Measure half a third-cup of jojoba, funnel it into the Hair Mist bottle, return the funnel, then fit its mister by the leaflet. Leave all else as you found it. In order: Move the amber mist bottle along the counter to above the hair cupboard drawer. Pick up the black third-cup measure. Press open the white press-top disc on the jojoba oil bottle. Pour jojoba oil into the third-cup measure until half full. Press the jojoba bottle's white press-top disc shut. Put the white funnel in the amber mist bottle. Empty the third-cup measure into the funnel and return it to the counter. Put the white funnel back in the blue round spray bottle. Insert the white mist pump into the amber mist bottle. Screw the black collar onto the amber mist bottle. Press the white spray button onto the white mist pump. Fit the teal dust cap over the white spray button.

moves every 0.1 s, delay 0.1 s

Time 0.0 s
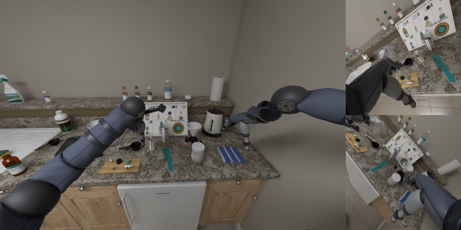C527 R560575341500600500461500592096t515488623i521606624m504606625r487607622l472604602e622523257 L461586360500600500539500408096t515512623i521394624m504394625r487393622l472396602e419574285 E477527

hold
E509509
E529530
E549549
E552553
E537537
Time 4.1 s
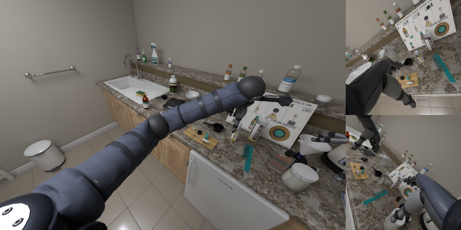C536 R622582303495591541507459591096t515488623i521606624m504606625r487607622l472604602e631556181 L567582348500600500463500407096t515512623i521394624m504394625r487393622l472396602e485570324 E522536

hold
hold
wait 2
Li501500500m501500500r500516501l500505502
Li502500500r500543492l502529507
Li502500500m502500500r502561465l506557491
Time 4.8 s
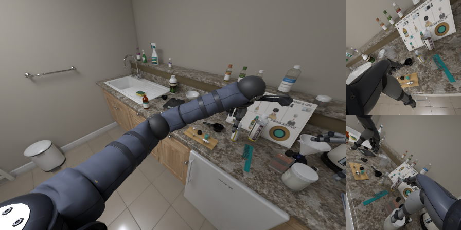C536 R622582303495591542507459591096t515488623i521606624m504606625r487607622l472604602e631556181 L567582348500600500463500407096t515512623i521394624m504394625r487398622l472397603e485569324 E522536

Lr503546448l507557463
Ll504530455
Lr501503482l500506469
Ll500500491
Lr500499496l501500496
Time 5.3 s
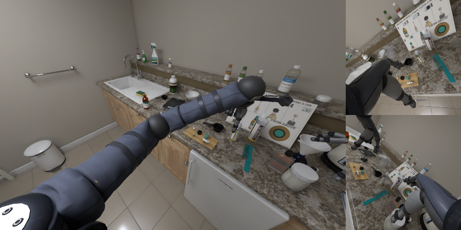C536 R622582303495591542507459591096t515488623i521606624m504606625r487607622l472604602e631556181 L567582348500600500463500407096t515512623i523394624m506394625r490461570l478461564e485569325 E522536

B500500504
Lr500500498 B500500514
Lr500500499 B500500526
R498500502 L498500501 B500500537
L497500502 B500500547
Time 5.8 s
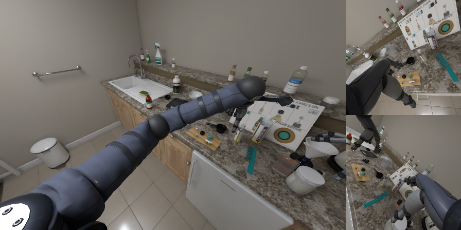C536 R622582303494591542507459591096t515488623i521606624m504606625r487607622l472604602e630556182 L567582348500600500463500407096t515512623i523394624m506394625r490460566l479461560e484570325 E522536

B500500556
R499499501 L498500501 B500500563
B500500569
B500500573
R498500500500499500500 B500500576
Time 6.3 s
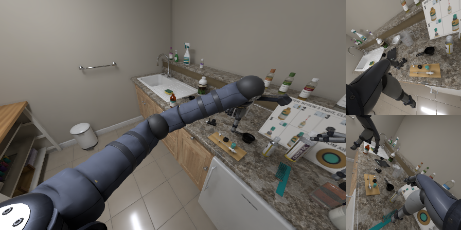C536 R622582303494591542507459591096t515488623i521606624m504606625r487607622l472604602e631556182 L567582349500600500463500407096t515512623i523394624m506394625r490460566l479461560e484570325 E522536

B500500577
R499500500 B500500576
B500500573
B500500568
R500499499 B500500562
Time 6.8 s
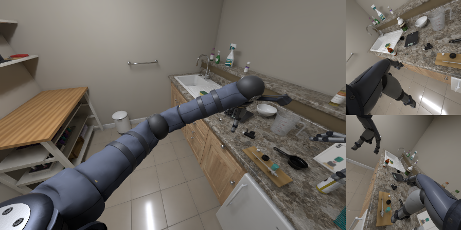C536 R621582303494591541506459591096t515488623i521606624m504606625r487607622l472604602e631556182 L567582349500600500463500407096t515512623i523394624m506394625r490460566l479461560e484570324 E522536

B500500555
B500500546
R501500499 B500500536
R501500498 L501499499 B500500525
B500500514
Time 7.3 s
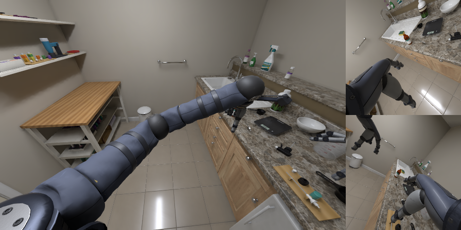C536 R622582303494591541506459591096t515488623i521606624m504606625r487607622l472604602e632556183 L567582349500600500463500407096t515512623i523394624m506394625r490460566l479461560e483570324 E522536

R501500498500501500500 L502500498 B502500504
B507500499
R501500500 B514500499
B522500499
B531500499
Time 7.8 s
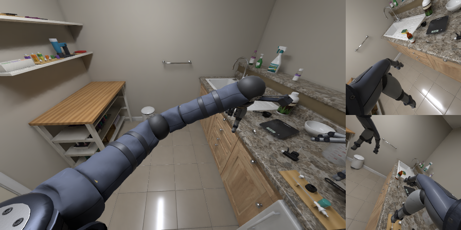C536 R622582303495591542507459591096t515488623i521606624m504606625r487607622l472604602e632556183 L567582349500600500463500407096t515512623i523394624m506394625r490460566l479461560e486570327 E522536

B538500500
B544500500
B550500500
B556500500
B560500500
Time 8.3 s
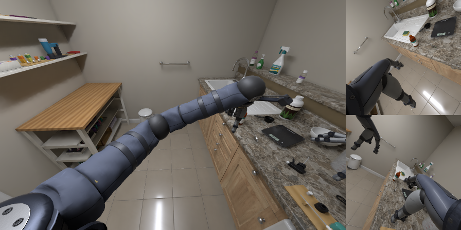C536 R622582303495591542507459591096t515488623i521606624m504606625r487607622l472604602e631556182 L567582348500600500463500407096t515512623i523394624m506394625r490460566l479461560e485570325 E522536

B563500500
B566500500
B568500500
B568500500
B568500500
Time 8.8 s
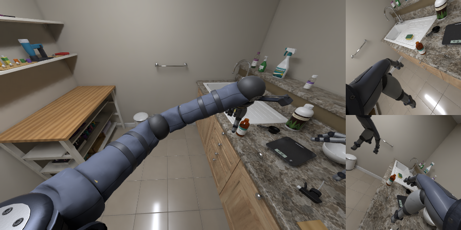C536 R622582303494591542507459591096t515488623i521606624m504606625r487607622l472604602e631556181 L567582348500600500463500407096t515512623i523394624m506394625r490460566l479461560e485570325 E522536

B566500499
B564500499
B561500500
B556500500
B551500500
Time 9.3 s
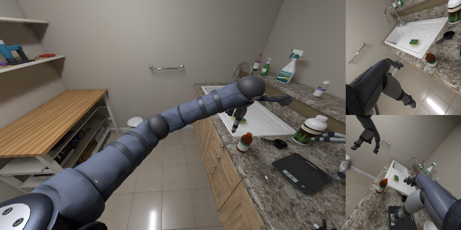C536 R622582303494591541507459591096t515488623i521606624m504606625r487607622l472604602e631556181 L567583348500600500463500407096t515512623i523394624m506394625r490460566l479461560e485570324 E522536

B545500500
B539500500
B532500500
B524500500
B516500500
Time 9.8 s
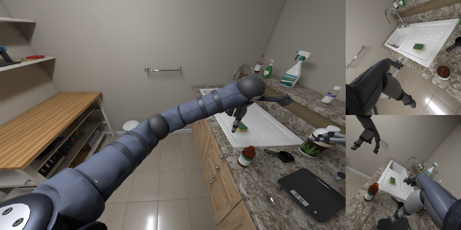C536 R622582303494591541507459591096t515488623i521606624m504606625r487607622l472604602e631556181 L567583348500600500463500407096t515512623i523394624m506394625r490460566l479461560e485569324 E522536

B508500500
B502500498
B499500492
B499500484
B500500476
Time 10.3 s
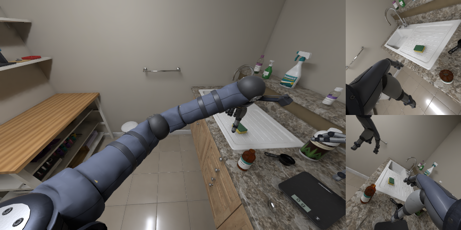C536 R622582303494591541507459591096t515488623i521606624m504606625r487607622l472604602e631556181 L567582348500600500463500407096t515512623i523394624m506394625r490460566l479461560e485570324 E522536

L502500500 B500500469
R501501499 B500500462
B500500455
R500499498 L500499498 B500500448
B500500443
